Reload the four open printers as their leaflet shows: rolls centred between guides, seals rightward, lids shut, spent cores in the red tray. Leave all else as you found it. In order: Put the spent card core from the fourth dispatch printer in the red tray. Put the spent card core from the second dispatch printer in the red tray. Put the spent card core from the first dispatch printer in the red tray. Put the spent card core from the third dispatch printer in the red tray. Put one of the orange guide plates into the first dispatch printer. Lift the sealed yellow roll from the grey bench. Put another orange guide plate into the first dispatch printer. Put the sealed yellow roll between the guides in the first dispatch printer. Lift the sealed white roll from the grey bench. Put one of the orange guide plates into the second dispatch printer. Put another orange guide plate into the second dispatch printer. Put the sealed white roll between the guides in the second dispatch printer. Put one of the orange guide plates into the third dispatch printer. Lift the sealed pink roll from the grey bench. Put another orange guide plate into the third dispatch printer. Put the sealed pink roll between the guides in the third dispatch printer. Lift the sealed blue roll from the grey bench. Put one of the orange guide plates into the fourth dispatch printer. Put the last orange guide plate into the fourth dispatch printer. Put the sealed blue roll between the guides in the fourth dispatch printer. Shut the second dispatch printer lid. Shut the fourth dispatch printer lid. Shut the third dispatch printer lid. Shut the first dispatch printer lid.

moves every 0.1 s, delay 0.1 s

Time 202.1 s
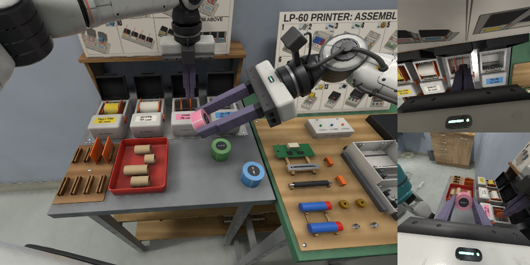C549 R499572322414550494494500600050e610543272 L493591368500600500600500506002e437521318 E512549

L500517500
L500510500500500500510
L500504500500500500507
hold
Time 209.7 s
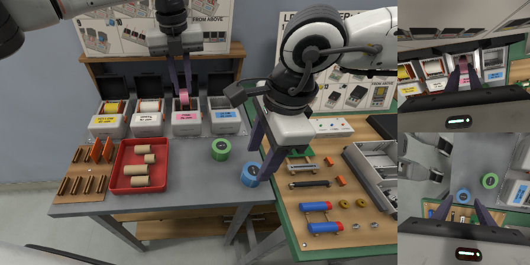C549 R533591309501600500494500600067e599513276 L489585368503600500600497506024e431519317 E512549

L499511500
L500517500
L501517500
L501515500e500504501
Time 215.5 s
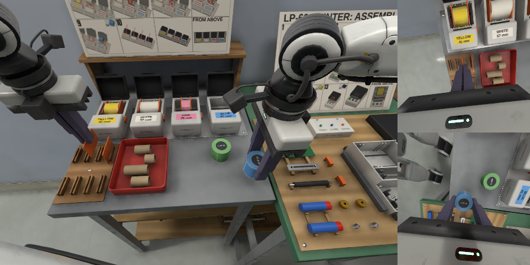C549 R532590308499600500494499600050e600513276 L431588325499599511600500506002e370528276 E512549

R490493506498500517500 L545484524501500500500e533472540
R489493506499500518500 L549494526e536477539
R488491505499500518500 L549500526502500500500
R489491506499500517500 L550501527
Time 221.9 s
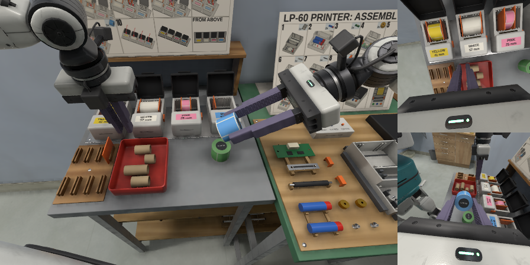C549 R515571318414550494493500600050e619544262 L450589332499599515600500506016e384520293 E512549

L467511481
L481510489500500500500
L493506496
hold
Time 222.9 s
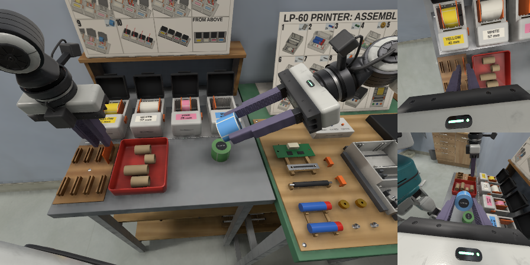C549 R515571318414550494493500600050e619543262 L438593326499599516600500506016e372527280 E512549

hold
hold
L501506500
L502513500
L501513500
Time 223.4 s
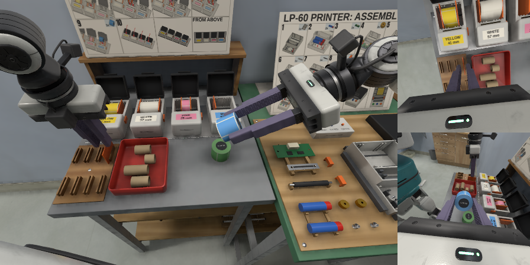C549 R515571318414550494493500600050e619544263 L439594326499599516600500506016e373528280 E512549

L500508500
L500504500
L500502500
hold
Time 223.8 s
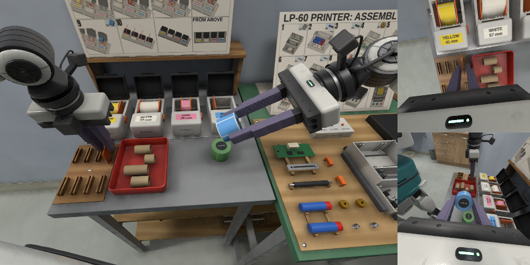C549 R515571318414550494493500600050e619543262 L439598326499599516600500506016e373529281 E512549

L500500500500500500484
hold
hold
hold
hold
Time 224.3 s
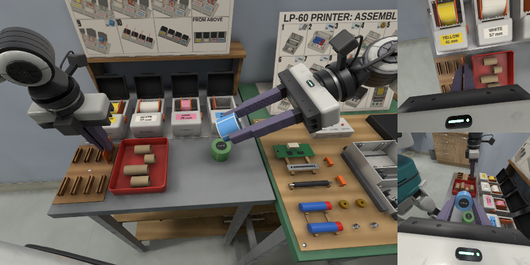C549 R515571318414550494493500600050e619543262 L439598326499599516600500506002e373529281 E512549

hold
hold
L500494500
L500486500
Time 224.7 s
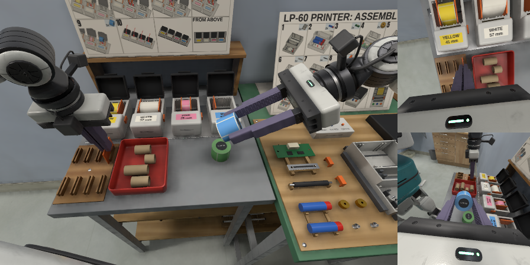C549 R515571318414550494493500600050e619543262 L439598326499599516600500506002e373529281 E512549

L501473500e502490500
L503464501e504485502
L515464508
L530471516
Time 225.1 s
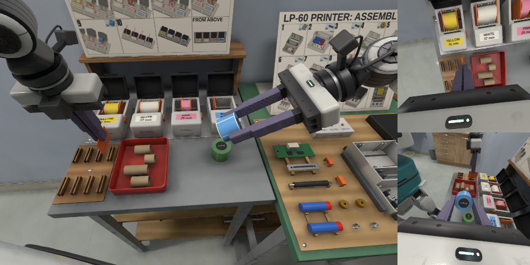C549 R515571318414550494493500600050e619543263 L440586326500599516600499506002e373525280 E512549

L540484521501500501500
L545495523
L546500524502500499500
L546501524502500499500
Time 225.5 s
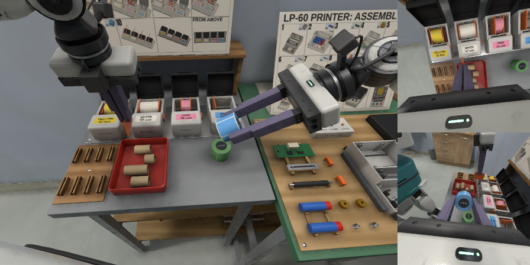C549 R515571318414550494493500600050e619543263 L458580335498599516600501506002e387516295 E512549

L546500524e542489526
L546500524502500500500
L546500524503500499500
L546501524
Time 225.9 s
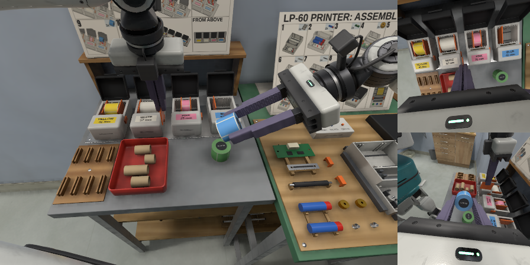C549 R515571318414550494493500600050e619543263 L478580345498598518600501507002e406511307 E512549

L545500524502500499500
L546500524502500500500e548498511
L546500525503500500500
L546500525
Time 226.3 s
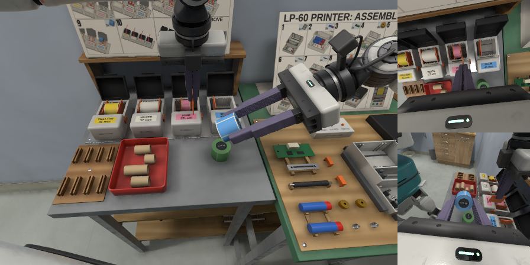C549 R515571318414550494493500600050e619543262 L498580355498598520600501507002e427511314 E512549

L545501525
L544503525503500499500
L540508522
L533511518
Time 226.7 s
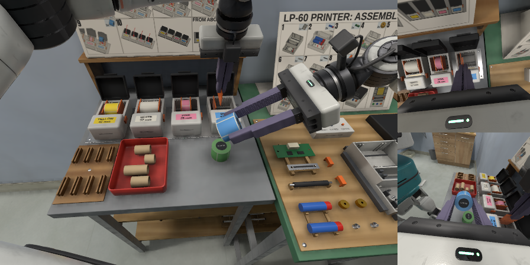C549 R515571318414550494493500600050e619543262 L518581365498598522600500507002e450514315 E512549

L518510512502501500500
L505506506
L499503503
hold
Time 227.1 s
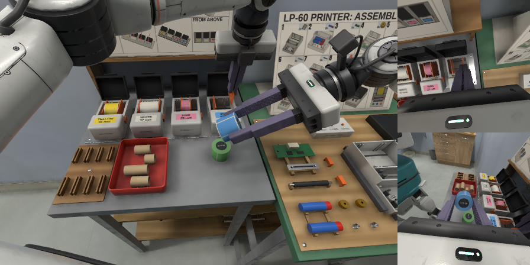C549 R515571318414550494493500600050e619543262 L525584369498597524600500506002e462519314 E512549

hold
hold
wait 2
L499507500
L499513500
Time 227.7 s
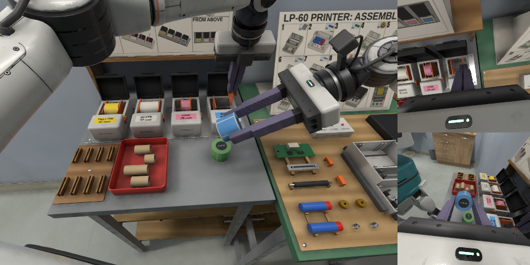C549 R515571318414550494493500600050e619544262 L525585369498597524600500506002e462519314 E512549

L500511499
L501504497499500500500
L500501499496500499500
L500502502492500499500
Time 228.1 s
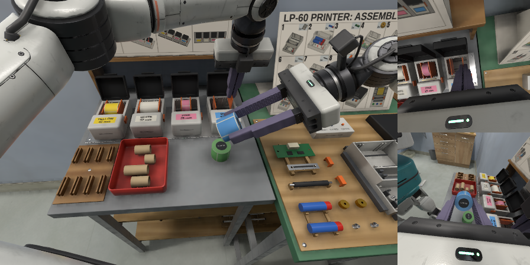C549 R515571318414550494493500600050e619543263 L524588369498597523600500506002e461521314 E512549

L499503502
L499502501498500500500
L498501501
hold
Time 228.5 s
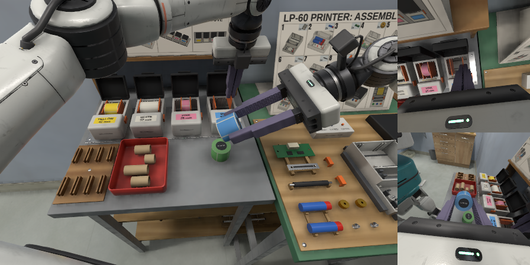C549 R515571318414550494493500600050e619543263 L524589369499599516600500506002e464523314 E512549

L499502501
L500504500
L501503500
hold
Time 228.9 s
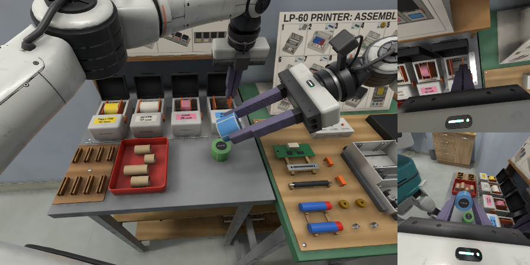C549 R515571318414550494493500600050e619544262 L524590369499599516600500506002e464524314 E512549

hold
L500510500e501501501
L500518500
L501516500
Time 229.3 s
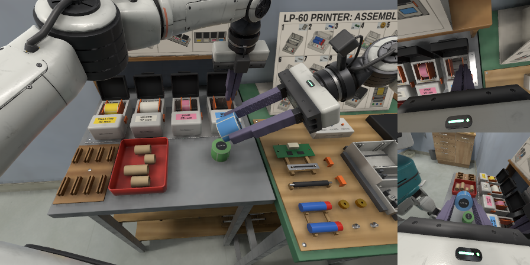C549 R515571318414550494493500600050e619544263 L524593370499599516600500506002e465524314 E512549

L500509500500500500510
L500504500500500500507
hold
hold
